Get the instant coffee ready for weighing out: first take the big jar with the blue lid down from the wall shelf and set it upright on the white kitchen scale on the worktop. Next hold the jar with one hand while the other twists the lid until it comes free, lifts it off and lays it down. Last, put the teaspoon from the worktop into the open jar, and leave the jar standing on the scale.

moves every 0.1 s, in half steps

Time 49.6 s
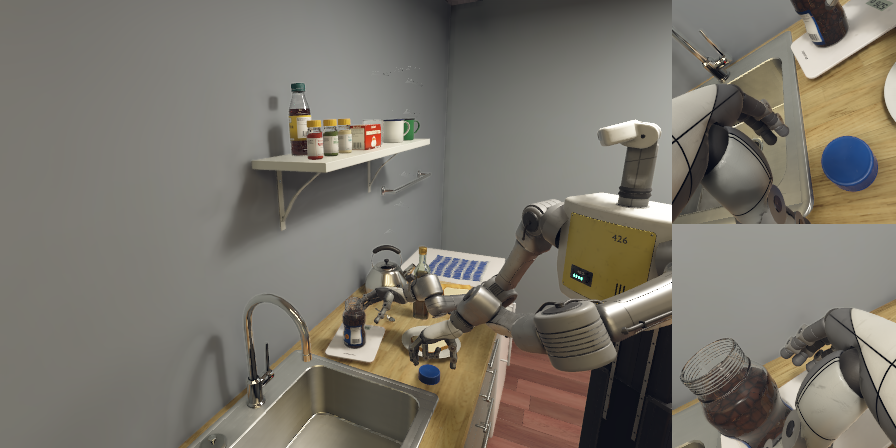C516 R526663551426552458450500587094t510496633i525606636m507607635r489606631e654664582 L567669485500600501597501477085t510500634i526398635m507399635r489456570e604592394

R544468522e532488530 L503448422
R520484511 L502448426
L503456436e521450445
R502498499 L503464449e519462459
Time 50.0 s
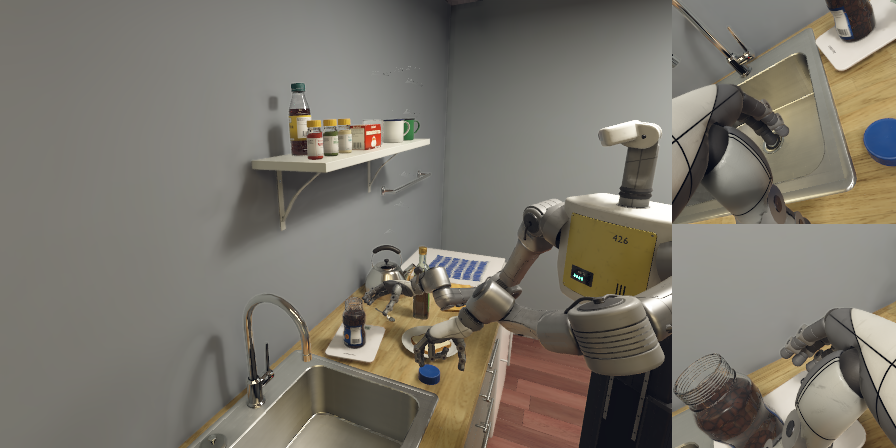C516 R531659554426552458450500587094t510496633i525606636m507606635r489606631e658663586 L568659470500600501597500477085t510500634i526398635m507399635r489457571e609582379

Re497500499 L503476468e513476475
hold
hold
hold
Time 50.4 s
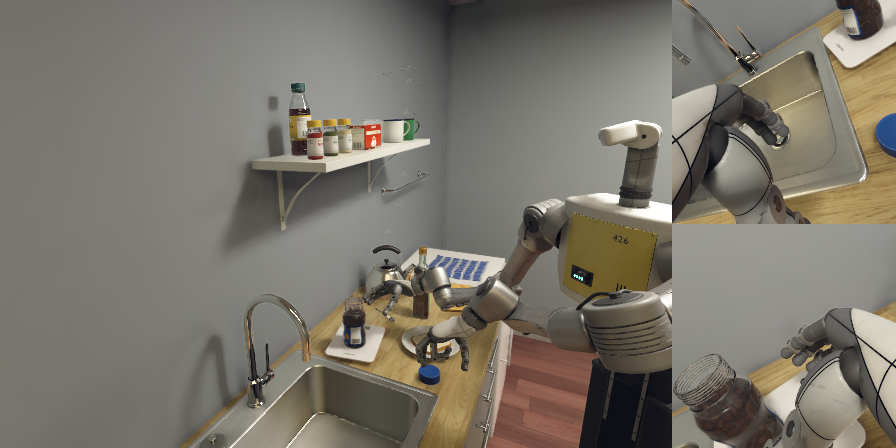C516 R532659554426552458450500587094t510496633i525606636m507606635r489606631e658663586 L568656466500600500597500477085t510500634i526398635m507399635r489457571e611578376

hold
hold
L503498497
L503498495
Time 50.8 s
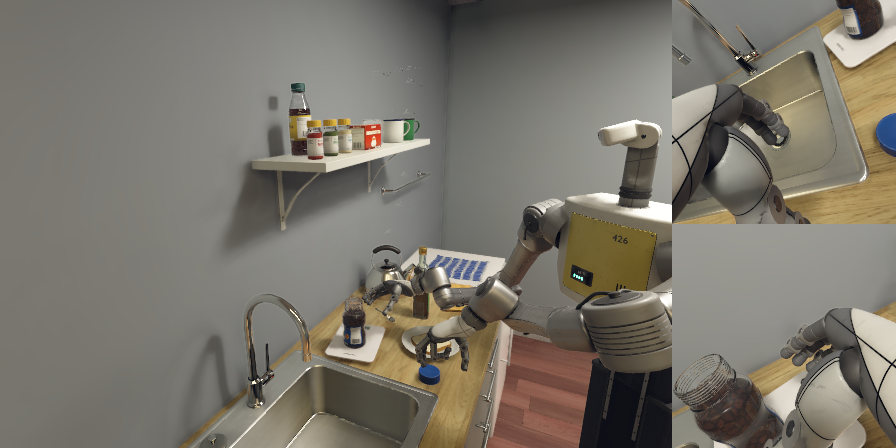C516 R531659554426552458450500587094t510496633i525606636m507606635r489606631e658663586 L568656466500600500597500478085t510500634i526398635m507399635r489457571e611578376

hold
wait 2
Rm499498500
Rt500499501i498502500m499484498r499492501
Rt499497500i494504499m498456481r498469494
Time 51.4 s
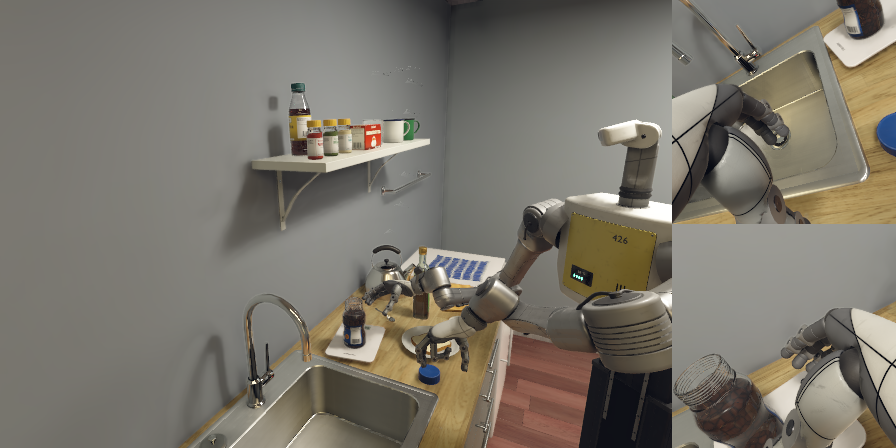C516 R531659554426552458450500587091t509495634i524607636m506597634r488602631e658663586 L568656465500600500597500478085t510500634i526398635m507399635r489457571e611578376

Rt499495500i493506499m500448461r500441466
Rt499496499i493504499m501460449r501448447
Rr502471450
Rr501494472
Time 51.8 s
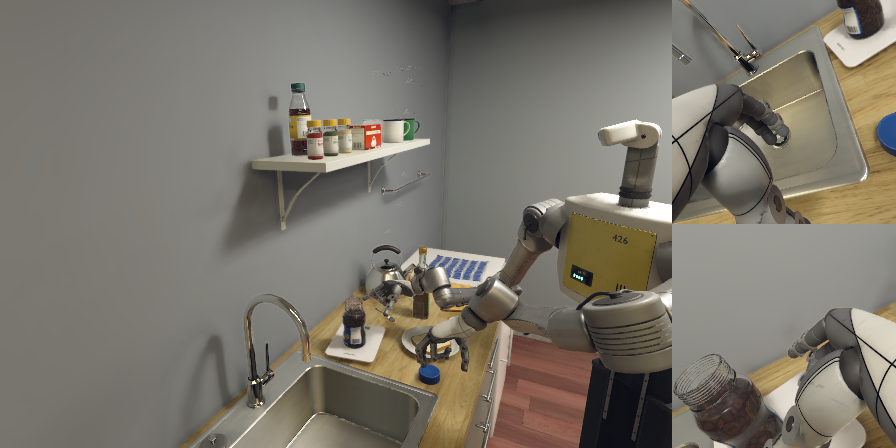C516 R531659554426552458450500587073t509491633i516612634m507548583r489544578e658663586 L568656465500600500597500478085t510500634i526398635m507399635r489457571e611578376

Rt500499500m500499495
Rr500500496
R499494504497506499500t501506501i500497501
R497490518496518493500t501510501i500493501
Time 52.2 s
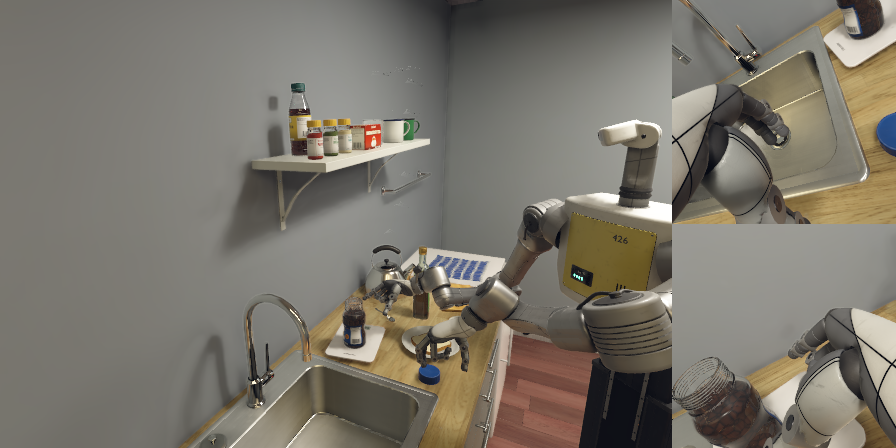C516 R531659555425552460453501588070t509493634i516610635m506547580r489543572e658663585 L568656465500600500597500478085t510500634i526398635m507399635r489457571e611578376

R494488533494530487500t502513501i500490501
R490488543491538484500t502510500i501490500e444512469
R487492552489542485500t502510498i501490500e440508468
R485500561486542483500t502509495i500490497e442506468
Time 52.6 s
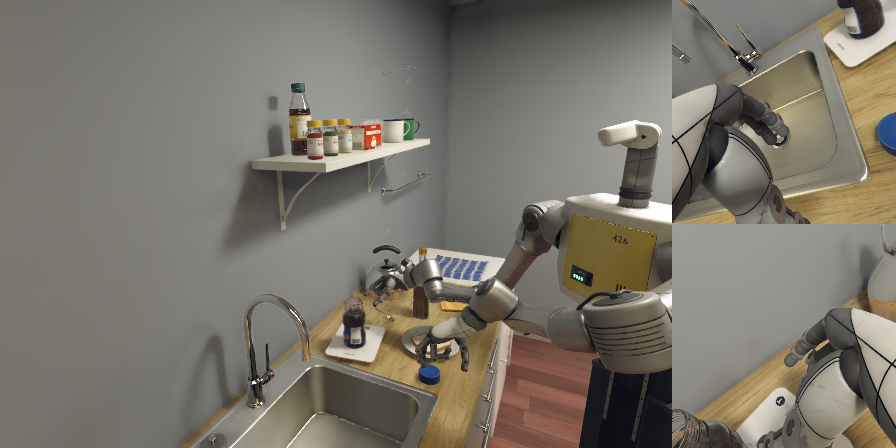C516 R528658566422558476480512597049t512507633i517597635m506547580r489543571e649665579 L568656465500600500597500478085t510500634i526398635m507399635r489457571e611578376

R486510569485542484500t502510491i499489493e444502469
R490522574483542484500t503510490i500490490e449502472
R493532573483542484500t502510493i500490491e454500474
R499536570484542482500t502510496i501491494e453498477
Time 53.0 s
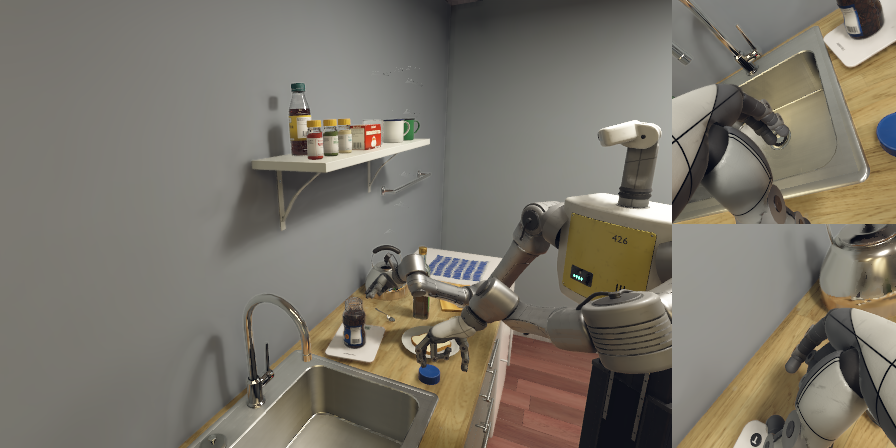C516 R526664583424565491511526596029t515520623i516582625m506547580r489543571e639666574 L568656465500600500597500478085t510500634i526398635m507399635r489457571e611578376

R506536559485540479500i501490498e451494476
R510534547486538475500i501490500e447492477
R514530538485538473500t500502500i500495500e443488478
R518526530487536471500t500503500i500495500
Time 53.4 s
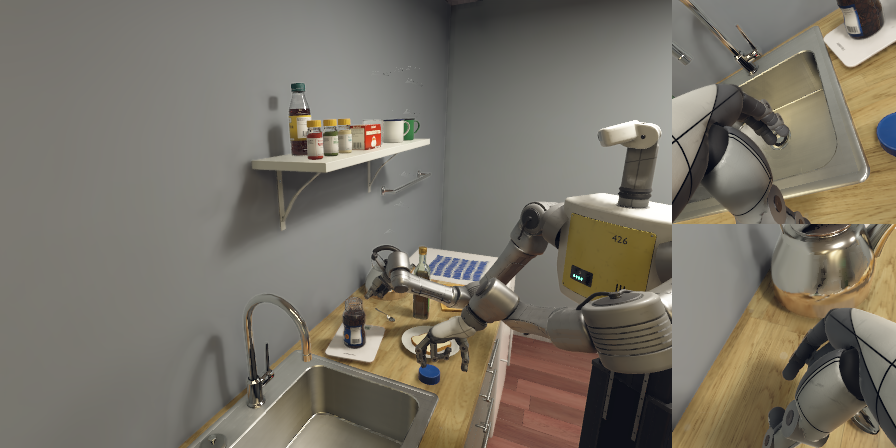C516 R528672593436577503542531585019t516525622i517573624m507547580r489543571e629664569 L568656465500600500597500478085t510500634i526398635m507399635r489457571e611578376

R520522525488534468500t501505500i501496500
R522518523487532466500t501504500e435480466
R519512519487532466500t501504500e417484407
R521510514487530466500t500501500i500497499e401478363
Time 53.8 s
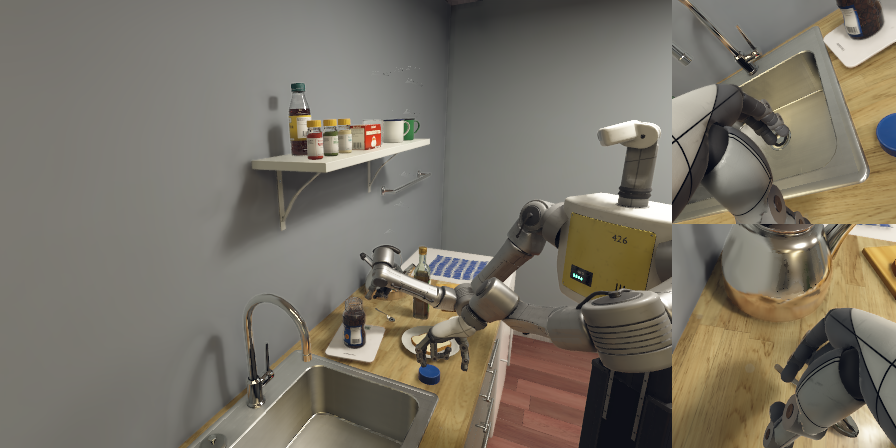C516 R533676599457590507567527570012t516530622i518569624m507547580r489543571e616661559 L568656466500600500597500478085t510500634i526398635m507399635r489457571e611578376

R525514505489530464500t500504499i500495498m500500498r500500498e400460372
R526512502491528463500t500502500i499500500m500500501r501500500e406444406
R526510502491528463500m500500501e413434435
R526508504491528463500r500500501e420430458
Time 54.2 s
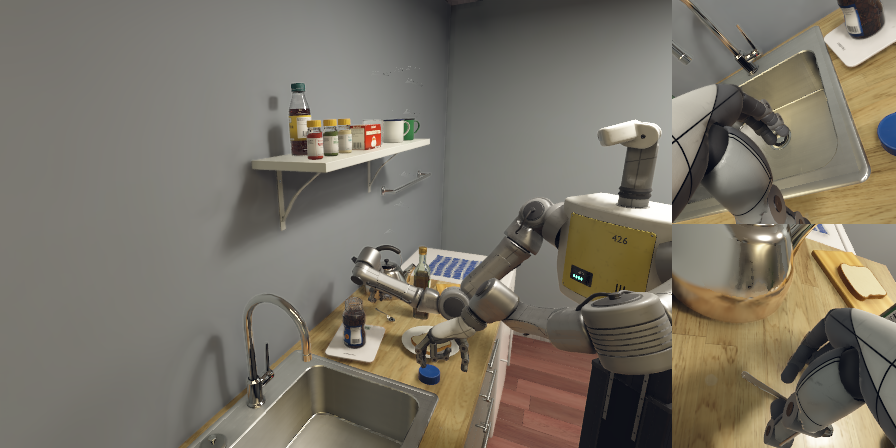C516 R539680599484599504585512552009t517532622i518569624m507547580r490543571e597651538 L568656465500600500597500478085t510500634i526398635m507399635r489457571e611578376

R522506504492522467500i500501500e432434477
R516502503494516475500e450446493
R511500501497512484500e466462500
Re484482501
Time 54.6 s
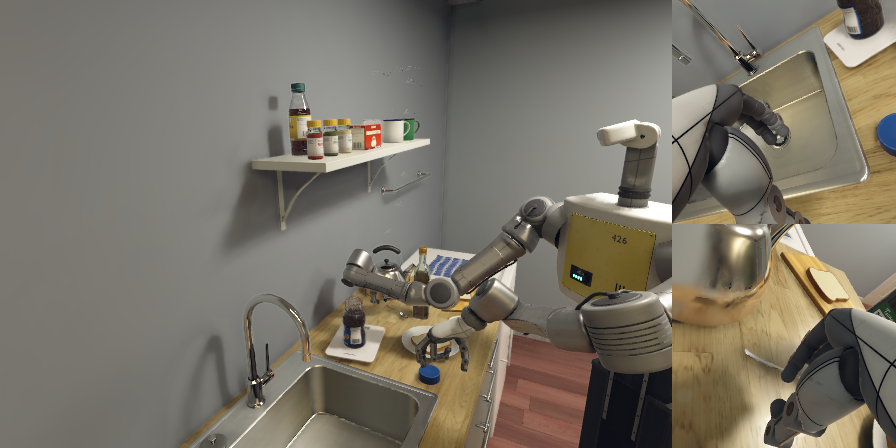C516 R542681600500600500591500542010t517532622i518570624m507547580r489543571e586641535 L568656465500600500597500478085t510500634i526398635m507399635r489457571e611578376

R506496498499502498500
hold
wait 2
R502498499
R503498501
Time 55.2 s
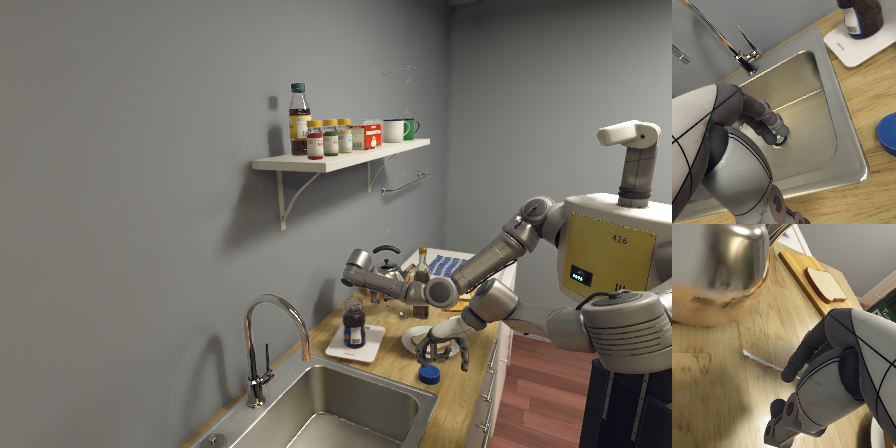C516 R542681600500600500591500541010t517532622i518570624m507547580r489543571e586640535 L568656465500600500597500477085t510500634i526398635m507399635r489457571e611578376

hold
hold
hold
R524508511500496500500e506508492
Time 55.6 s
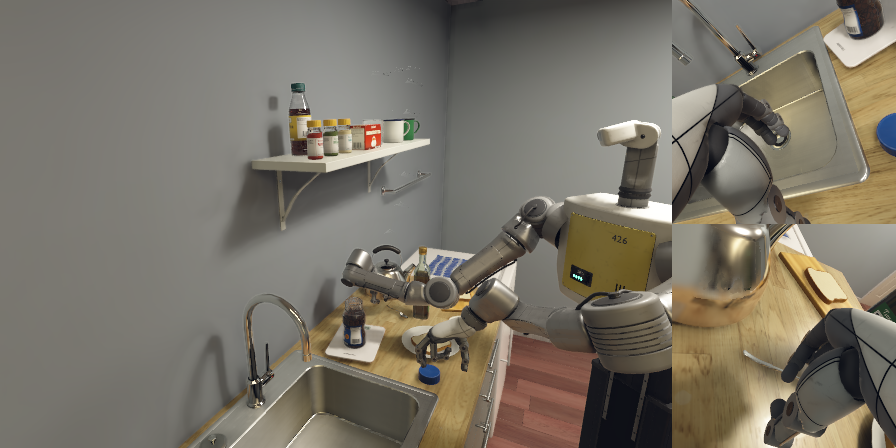C516 R543681600500600500591500542010t517532622i518570624m507547580r489543571e586640535 L568656465500600500597500477085t510500634i526398635m507399635r489457571e611578376

R547518523500492500500e515516481
R559524528500492500500e518518476
R556526526502492499500e516516476 L504498499
R541530517502494499500e514514485
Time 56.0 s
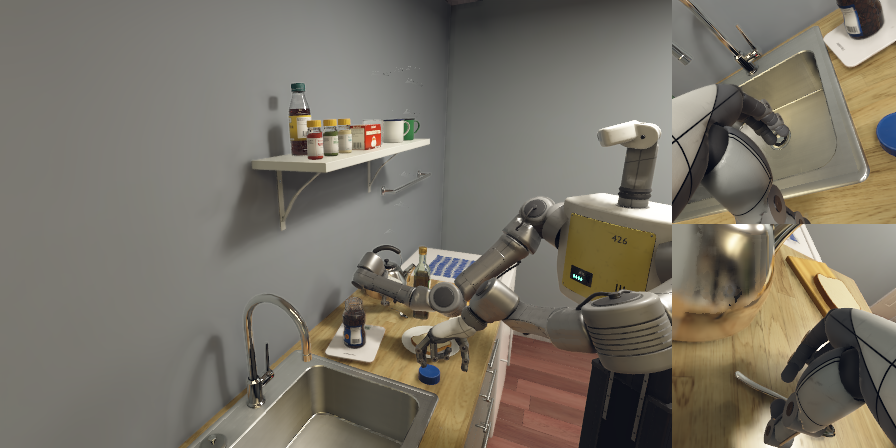C516 R554687606500600500588500547010t517532622i518570624m507547580r489543571e589644531 L568656465500600500597500478085t510500634i526398635m507399635r489457571e611578376

R523530507
R511526503500498500500
R506522500
R503518497
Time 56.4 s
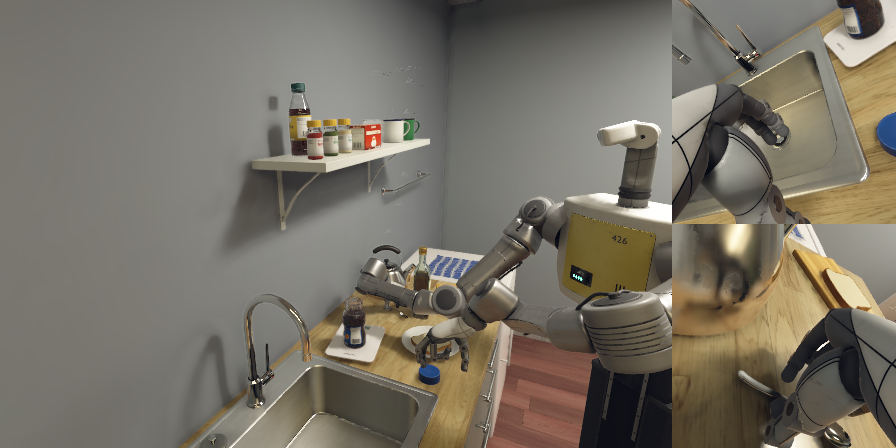C516 R556693607500600500588500548010t517532622i518570624m507547580r489543571e592646530 L568656465500600500597500477085t510500634i526398635m507399635r489457571e611578376

R503516497
R502508499
hold
R499506498500500500500
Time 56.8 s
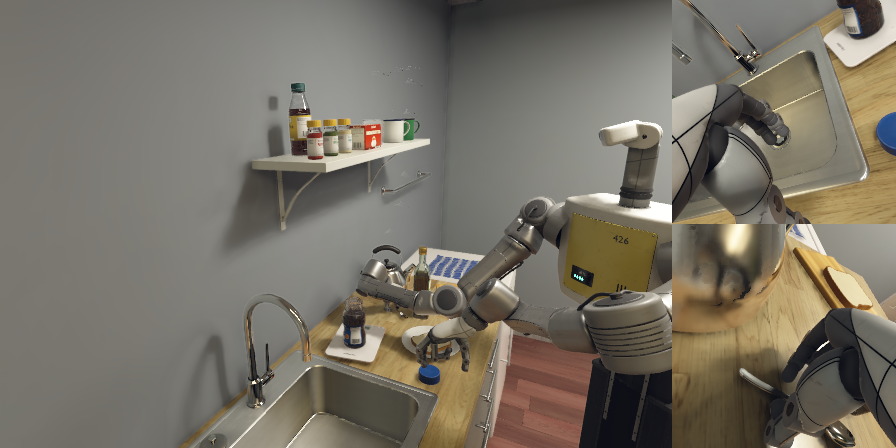C516 R556694607500600500588500548009t517532622i518569623m507547580r489543571e592647531 L568656465500600500597500477085t510500634i526398635m507399635r489457571e611578376

hold
Rt500499501i499501502
hold
R499504498
R499502498
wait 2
Rt500504500i500497501
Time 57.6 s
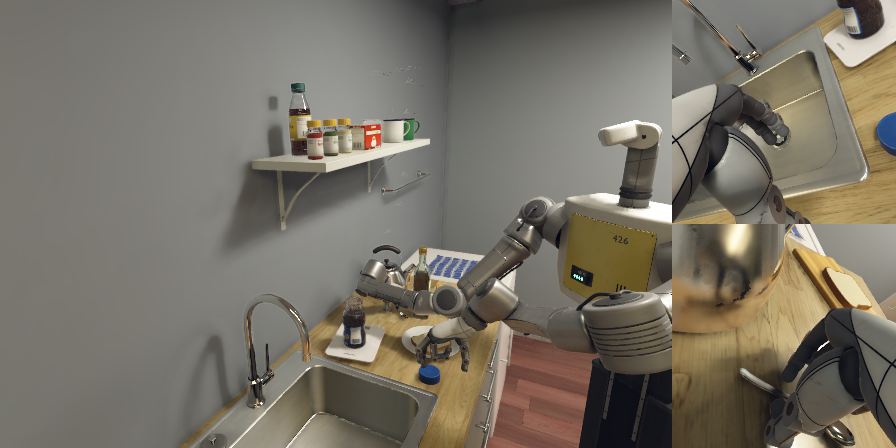C516 R556694607501600501588499548010t517532622i518570623m507547580r489543571e592647531 L568656465500600500597500478085t510500634i526398635m507399635r489457571e611579376

Rt501505500i501495500
R499504498t501505500
Rt501505500i501495500
Rt501505500i500496501
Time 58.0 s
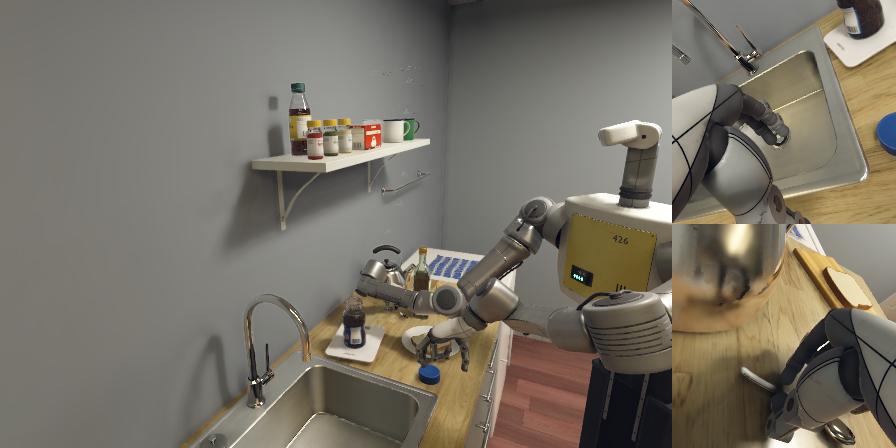C516 R555694607501600501588499548002t518538622i519565623m507547580r489543571e592647531 L568656465500600500597500478085t510500634i526398635m507399635r489457571e611578376

Rt501505500i500496501
Rt501505500i500496501
Rt501505500i500496500
Rt500501500i500499500
Rt500504498i500496498m500500499r500500499
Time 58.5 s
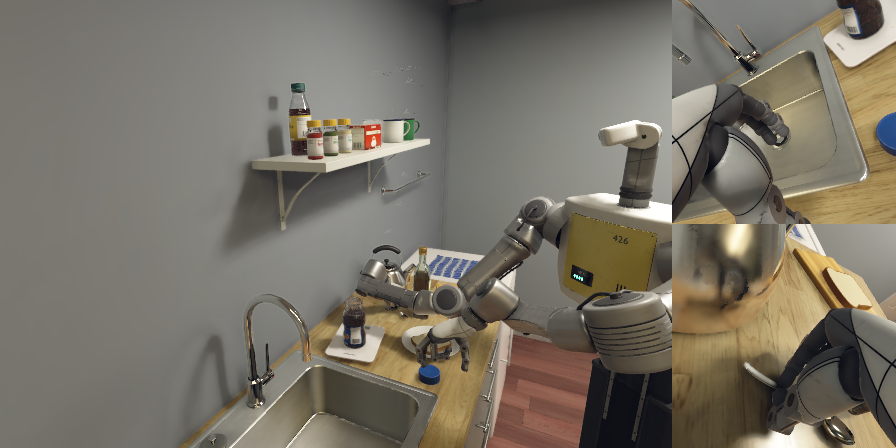C516 R556694607501600501588499548000t518543623i519562624m507547580r489543571e592647531 L568656465500600500597500477085t510500634i526398635m507399635r489457571e611578376

Rt501508496i502492496m500500496r500500497
Rt501511495i502489495
R501500497t501510496m500500496r500500497
R503496497t500507498i501494498m500500497r500500497
